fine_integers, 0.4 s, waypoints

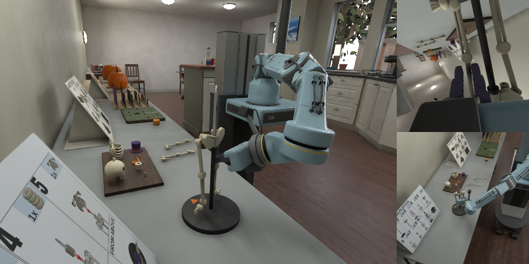R 501 -483 137, -77 -49 -42, 50 -86 8, 15. Camera 931 -744 363, -86 40 -31, 41 91 2
50123,-48336,13749,23186,5666,-14523,1451

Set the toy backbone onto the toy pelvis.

54941,-43839,18782,23921,8233,-12862,1452
